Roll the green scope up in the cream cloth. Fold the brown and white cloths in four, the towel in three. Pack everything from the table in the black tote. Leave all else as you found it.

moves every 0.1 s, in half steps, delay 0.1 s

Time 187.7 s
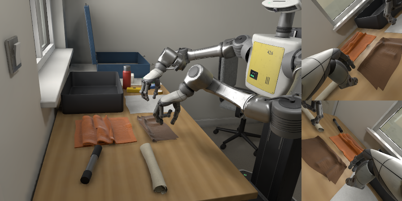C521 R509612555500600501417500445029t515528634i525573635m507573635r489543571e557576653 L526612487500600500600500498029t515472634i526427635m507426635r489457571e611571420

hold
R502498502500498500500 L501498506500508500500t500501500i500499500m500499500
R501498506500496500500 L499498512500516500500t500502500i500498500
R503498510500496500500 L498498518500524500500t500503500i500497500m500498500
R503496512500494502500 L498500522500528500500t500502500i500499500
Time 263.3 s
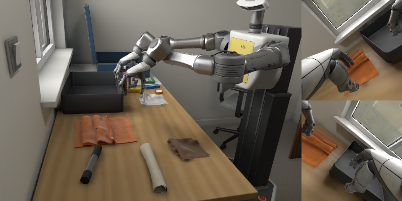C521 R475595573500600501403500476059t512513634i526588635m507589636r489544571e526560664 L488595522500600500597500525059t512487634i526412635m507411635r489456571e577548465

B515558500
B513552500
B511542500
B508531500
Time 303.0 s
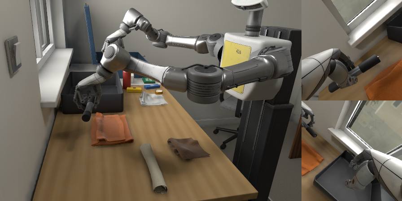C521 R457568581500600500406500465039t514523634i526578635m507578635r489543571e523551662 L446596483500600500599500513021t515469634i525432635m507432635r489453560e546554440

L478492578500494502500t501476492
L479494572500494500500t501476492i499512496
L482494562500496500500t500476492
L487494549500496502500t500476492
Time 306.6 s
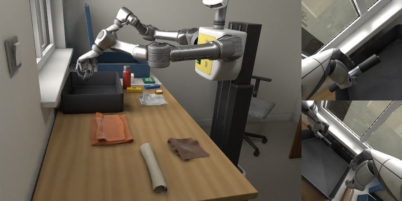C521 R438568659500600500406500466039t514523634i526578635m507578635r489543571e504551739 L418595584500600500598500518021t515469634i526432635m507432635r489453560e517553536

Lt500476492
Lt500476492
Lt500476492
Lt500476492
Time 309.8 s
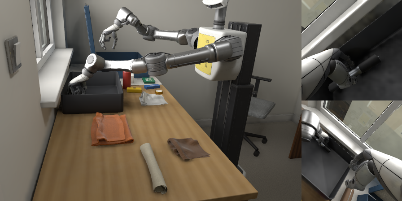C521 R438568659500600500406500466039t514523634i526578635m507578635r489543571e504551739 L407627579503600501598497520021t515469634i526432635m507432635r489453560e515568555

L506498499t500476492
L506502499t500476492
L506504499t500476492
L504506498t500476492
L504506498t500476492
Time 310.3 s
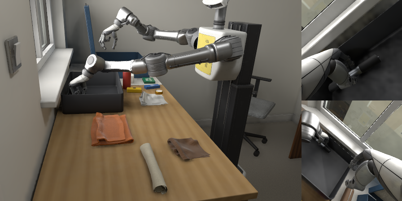C521 R438568659500600500406500466039t514523634i526578635m507578635r489543571e504551739 L407628579503600501598497520021t515469634i526432635m507432635r489453560e515568555

L506506499t500476492
L506506499t500476492
L506506497t500476492
L506506499t500476492
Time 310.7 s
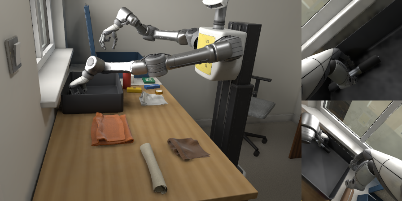C521 R438567659500600500406500466039t514523634i526578635m507578635r489543571e504551739 L407630579503600501598497520021t515469634i526432635m507432635r489453560e516569556

L504506498t500476492
L504506500t500476492
L506504501t500476492
L506504499t500476492
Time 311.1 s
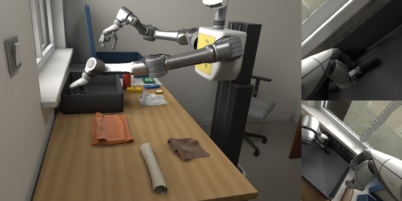C521 R438567659500600500406500466039t514523634i526578635m507578635r489543571e504551739 L406632579503600501598497520021t515469634i526432635m507432635r489453560e516570558

L506504497t500476492m499511496
L506496499t500476492
Lt500476492
Lt500476492
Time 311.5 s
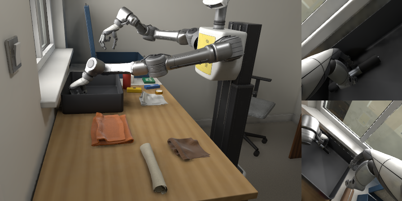C521 R438568659500600500406500466039t514523634i526578635m507578635r489543571e504551739 L406632579503600501598497520021t515469634i526432635m507432635r489453560e516570558

Lt500476492
Lt500476492
Lt500476492
L506498497t499478493i498511497m500510496
Lt500490498i499505499m500505499
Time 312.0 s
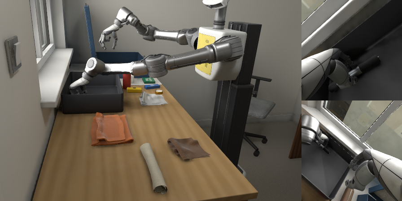C521 R438567659500600500406500466039t514523634i526578635m507578635r489543571e504551739 L406632579503600501598497520021t515469634i526432635m507432635r489453560e516570558

Lt500501500i500500499m499500500
L508498499i500499500m499500500
Lm500499500
Lt500500499i500499500m500499500
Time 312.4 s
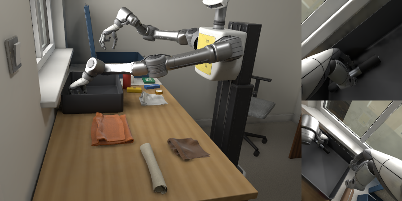C521 R438567659500600500406500466039t514523634i526578635m507578635r489543571e504551739 L407632579503600501598497520025t515472634i526431635m506431636r489453560e516571557

Lt500501500i500498500m500498500
Lt499504500i500495500m500495500
Li500497500m500496500
Lt500501500i500497500m500497500r500502504
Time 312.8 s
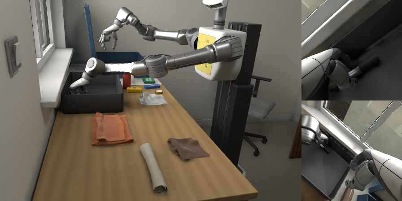C521 R438567659500600500406500466039t514523634i526578635m507578635r489543571e504551739 L407632579503600501598497520031t515474634i526427635m506427636r489453560e516571557

Lr500501505
L506496499t500502500i499496500m500496499r500501506
Lr500501506
Lm500498500
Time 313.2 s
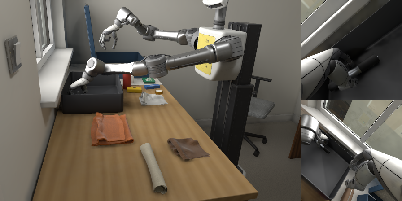C521 R438567659500600500406500466039t514523634i526578635m507578635r489543571e504551739 L407632579503600501598497520037t514476634i525423635m506422635r489455568e516571557

Lr500501503
Lr500501502
hold
hold
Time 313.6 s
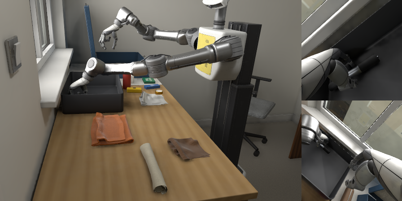C521 R438567659500600500406500466039t514523634i526578635m507578635r489543571e504551739 L407632579503600501598497520038t514477634i525422635m506422635r489456571e516571557

L508478499i500499500m500499500
L508460499500498500500
L508440499
L512430501500502498500t500502500i500499500m500499500
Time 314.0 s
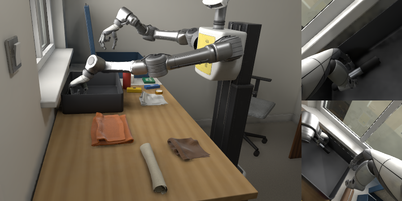C521 R438567659500600500406500466039t514523634i526578635m507578635r489543571e504551739 L407627579503600501598497521039t514477634i525421635m506421635r489457571e516569554

L516422498500506498500i500499500
L520420496500512500500t500502500i500498500m500498500
L525420492500516500500e505462452
L531424489502522500500t500502500i500498500m500498500
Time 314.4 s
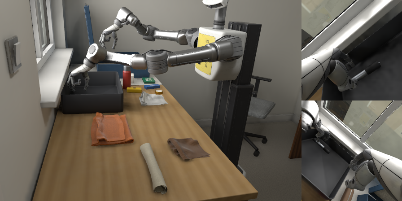C521 R438568659500600500406500466039t514523634i526578635m507578635r489543571e504551739 L410611579503600500599497515043t514479634i525420635m506420635r489457571e516563547

L538438482502528498500i500498500m500498500
L545456474500532498500t500502500
L552474465500534500500t500502500i500498500m500498500
L555484457502534500500
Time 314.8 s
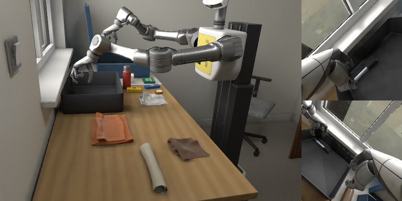C521 R438567659500600500406500466039t514523634i526578635m507578635r489543571e504551739 L418600575503600499600497495047t514481634i525418635m507417635r489457571e519557532

L555490449502536500500t500502500i500498500m500498500
L556492443502536500500
L556494441502536500500t500502500i500498500m500498500
L556494439502536500500e545496434
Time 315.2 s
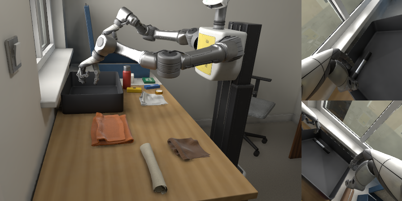C521 R438567659500600500406500466039t514523634i526578635m507578635r489543571e504551739 L429598565501600499596498471051t513482634i525416635m507415636r489457571e527558515

L555496437502536500500t500503500i500498500m500498500e542488440
L553496437502536500500t500502500e544492446
L552496439502534500500t500502500i500498500m500498500
L552498441502534498500
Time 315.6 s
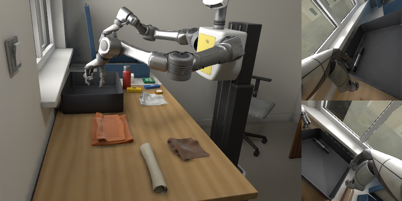C521 R438567659500600500406500466039t514523634i526578635m507578635r489543571e504551739 L439597553500600499585499447055t513485634i525414635m507413636r489457571e538557502

L548498444502536498500t500502500i500498500m500498500
L546502446502536500500
L543504448502536500500t500502500i500498500
L543508448502534500500m500499500
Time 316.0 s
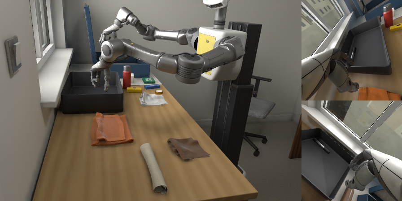C521 R438567659500600500406500466039t514523634i526578635m507578635r489543571e504551739 L449597542499600500570500428059t513487634i525412635m507411635r489457571e546556493

L541512450502536500500t500502500m500499500
L541520452502536498500i500499500m500499500
L537526455502536498500i500499500m500498500
L532532459502534500500i500499500
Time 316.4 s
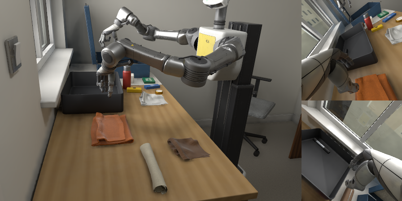C521 R438567659500600500406500466039t514523634i526578635m507578635r489543571e504551739 L457600532499600501549501413062t512489634i526410635m507410635r489457571e552558489

L527548469500532500500m500499500
L521560476500526498500
L514564485500520498500
L507556491500514500500
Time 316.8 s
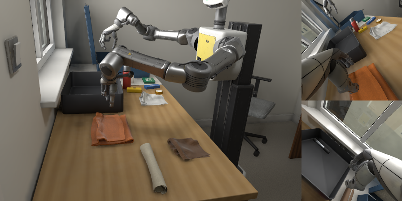C521 R438567659500600500406500466039t514523634i526578635m507578635r489543571e504551739 L462611526500600502530502405063t512489634i526410635m507409635r489457571e553563489

L504544496498508500500e489518513
L504530498498504500500e489506509
L502514500e491502507
Le491504507
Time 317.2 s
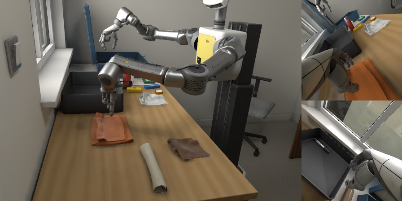C521 R438567659500600500406500466039t514523634i526578635m507578635r489543571e504551739 L462620525500600502524502403063t512489634i526410635m507409635r489457571e552566491

L502498502500500500500
hold
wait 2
L500498502
hold
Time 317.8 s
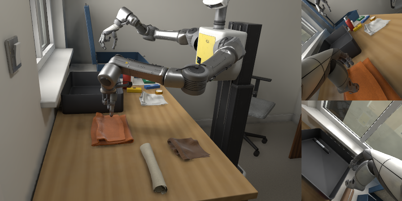C521 R438567659500600500406500466039t514523634i526578635m507578635r489543571e504551739 L462620525500600502524502403063t512489634i526410635m507409635r489457571e552567491

L500498502
hold
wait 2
L502504500m500501500
L502512500
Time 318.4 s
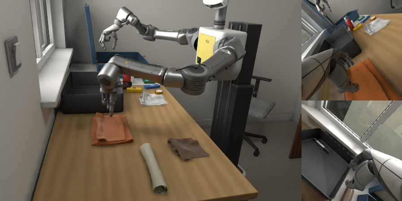C521 R438567659500600500406500466039t514523634i526578635m507578635r489543571e504551739 L462620525500600502524502403063t512489634i526410635m507409635r489457571e551567491

L502520500
L502524500m500499500
L502526500500502502500m500499500
L502528500
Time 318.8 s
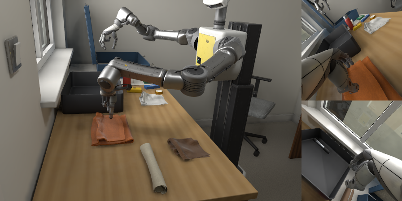C521 R438567659500600500406500466039t514523634i526578635m507578635r489543571e504551739 L462624525500600502524502403063t512489634i526410635m507410635r489457571e551569492

L502524500
L502520502
L502514502
L502510500
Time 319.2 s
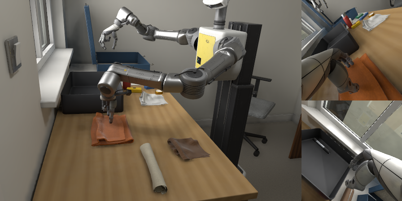C521 R438567659500600500406500466039t514523634i526578635m507578635r489543571e504551739 L461629525499600502523502403063t512489634i526410635m507409635r489457571e551572493

hold
hold
hold
L502500500
L502502500
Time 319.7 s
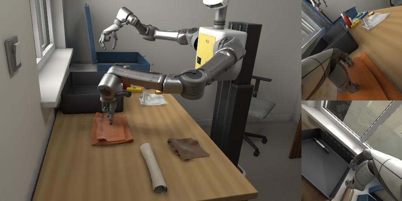C521 R438567659500600500406500466039t514523634i526578635m507578635r489543571e504551739 L461631525499600502523502403063t512489634i526409635m507409635r489457571e551572493

hold
L504502500
hold
L502502500
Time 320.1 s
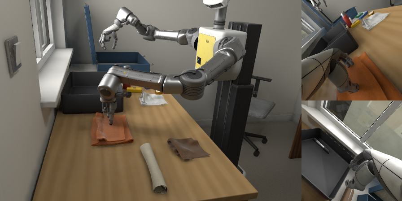C521 R438567659500600500406500466039t514523634i526578635m507578635r489543571e504551739 L461631525499600502523502403063t512489634i526409635m507409635r489457571e551573493

L502502500
L502502500t500501501
L502502500
L502502500
Li500499500
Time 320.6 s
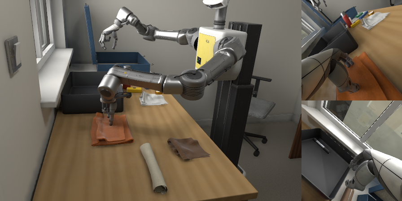C521 R438567659500600500406500466039t514523634i526578635m507578635r489543571e504551739 L461632525499600502523502403063t512489634i525409635m507409635r489457571e551573494

L502502500
Li500501500
L502504502t500493499i500505500m500504499r500500499
Lt501482498i499510500m500509499r500500497
L502502504t502470495i499515499m500515498
Lt502470493i499517498m500516497r500500497
L502502504t501484496m500512498r500500497
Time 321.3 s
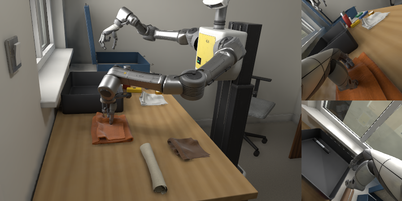C521 R438567659500600500406500466039t514523634i526578635m507578635r489543571e504551739 L461632526499600502523502403039t515473633i525418635m507418634r489457569e551573494

Lt498496499i500506499m500505499
L502500502t497507502i500498500m500498501r500500501
L502500502t497515503i501494501m500495502r500500505
L502500504t497517503i501492501m500493502r500500505
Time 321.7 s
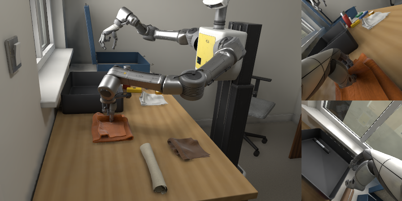C521 R438567659500600500406500466039t514523634i526578635m507578635r489543571e504551739 L461632526499600502523502403021t517463631i525427634m507426633r489457566e551574494

L502502504i501494501m500495502
L502504504t498509502i501496501m500497502
Lt500500501i500498501m500499501
L502504502t501492499i500502500m500502500r500500499
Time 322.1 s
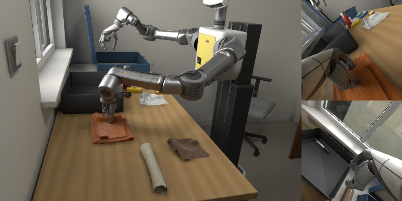C521 R438567659500600500406500466039t514523634i526578635m507578635r489543571e504551739 L461632527499600502523502403041t514478634i526420635m507421635r489457571e551574494

L502506502t502482496i499507499m500506498r500500497
L502506504t503473492i499512497m500511496
L502504504t502473491i499514497m499513496r500500497
L502504502t501481493i499511497m499511497r500500497
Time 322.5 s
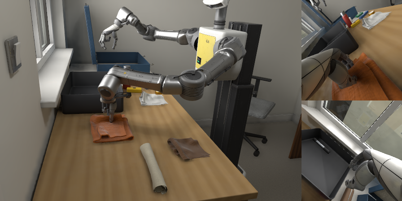C521 R438567659500600500406500466039t514523634i526578635m507578635r489543571e504551739 L461632528499600502523502403020t517463631i525426634m507426633r489456569e550574494

L502504502t500484495i499510498m500510498r500500497
Lt500486495r500500497
L502504504t501485494i499510498m500509498r500499497
L502504504t500486495r500499497
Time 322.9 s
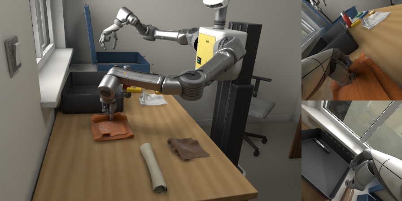C521 R438567659500600500406500466039t514523634i526578635m507578635r489543571e504551739 L461632528499600502523502403009t518457630i525431634m507431633r489456565e550574494

L502504504t501484494i499510497m499509497r500499497
Lt501484494r500499498
L502504504t501481493i499511497m500510497r500499499
L502504504t501480492i499512497m500511497r500498499
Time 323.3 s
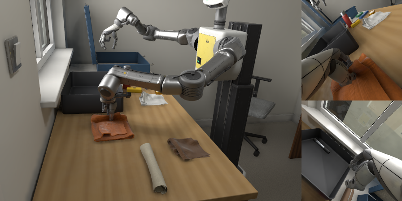C521 R438567659500600500406500466039t514523634i526578635m507578635r489543571e504551739 L461632528499600502524502403009t518457631i525432634m506432633r489455561e550574495

L501504506t501480491m500511496
Lt502479491i499513496m500512496
L502504504t502478491
L502504504t502478491
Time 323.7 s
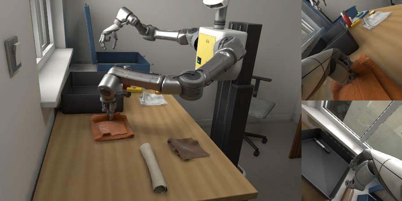C521 R438567659500600500406500466039t514523634i526578635m507578635r489543571e504551739 L461632529499600502524502403008t518457631i525433635m507433634r489453560e550574495

L502504504t502477490i498513495m499512495
L501504506t502477490i498514495
Lt502477490m499513495
Lt502477490
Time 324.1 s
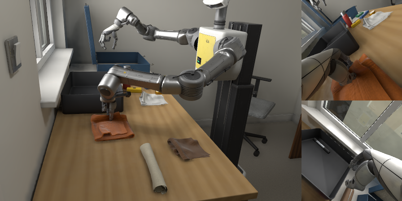C521 R438567659500600500406500466039t514523634i526578635m507578635r489543571e504551739 L460632530499600502524502403007t518457632i525433635m506434634r489453560e550574495

L502506504t502477490
Lt502476490
Lt502476490
Lt502476489
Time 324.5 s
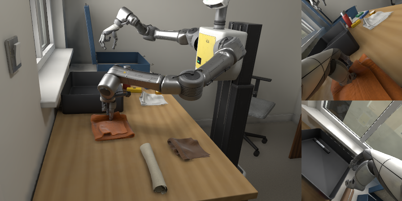C521 R438567659500600500406500466039t514523634i526578635m507578635r489543571e504551739 L460632530499600501523502403007t517457632i525434635m506434634r489453560e549574495

Lt502476489
Lt502476489
Lt502476489
Lt502476489
Lt502476489
Lt502476489
Lt502476489
L504500502t502476489
L504494502t502476489
L502484502498500498500t502476489m500513494
L502474500496500498500t502476489
L504466500494500499500t502476489i498514495
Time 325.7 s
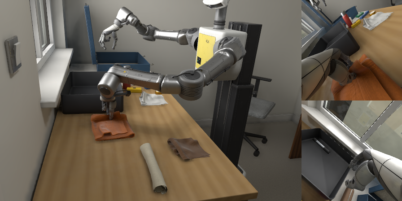C521 R438568659500600500406500466039t514523634i526578635m507578635r489543571e504551739 L460631530500600501524501403007t517457632i525434635m506435634r489453560e549573495

L504462502494500499500t502476489
L502462502t502476489
L502464502496500498500t502476489
L502464500494500497500t502476489
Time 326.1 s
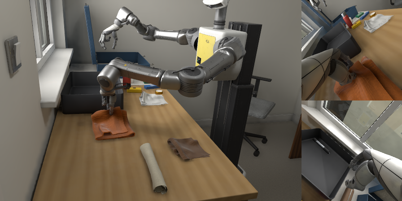C521 R438567659500600500406500466039t514523634i526578635m507578635r489543571e504551739 L460624530501600497524497403006t518457632i525434635m507435634r489453560e549570494

L500462500494500499500t502476489
L502462500494500499500t502476489
L502462502494500499500t502476489
L502462502494500497500t502476489i498514495
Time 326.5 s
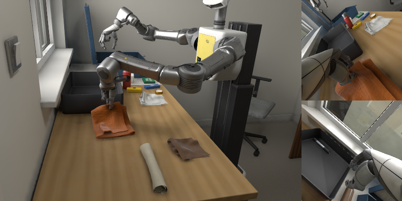C521 R438567659500600500406500466039t514523634i526578635m507578635r489543571e504551739 L460617530502600493524493403006t517457632i525434635m507435634r489453560e548565493

L502464502494500497500t502476489
L502466500t502475489
L502470500496500500500t502475489
L504476500496500500500t502475489
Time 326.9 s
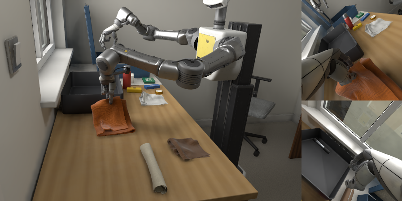C521 R438567659500600500406500466039t514523634i526578635m507578635r489543571e504551739 L460610530503599490524489403006t517457632i525434635m507435634r489453560e547561494

L504480502496500500500t502475489i499515495e489484505
L502488500t502475489e489486505
Lt503475489i498515495m499513495
Lt503474488
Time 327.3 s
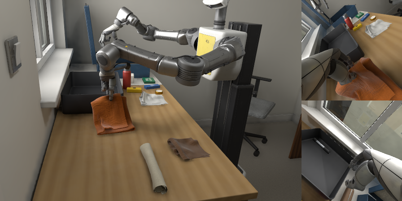C521 R438567659500600500406500466039t514523634i526578635m507578635r489543571e504551739 L460606530503599487524487404006t517457633i526435635m507435634r489453560e546558493

Lt503474488
Lt503474488i498515495m500513494
Lt503474488
Lt503473488
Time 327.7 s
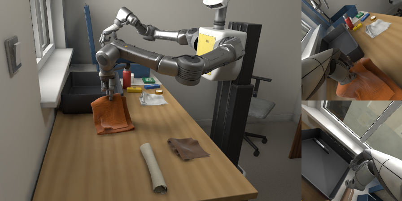C521 R438567659500600500406500466039t514523634i526578635m507578635r489543571e504551739 L460606530503599487524487404006t517458633i525435635m506436634r489453560e546558493

Lt503473488
Lt503473488
Lt503473488m500514494
Lt503473487i497515494
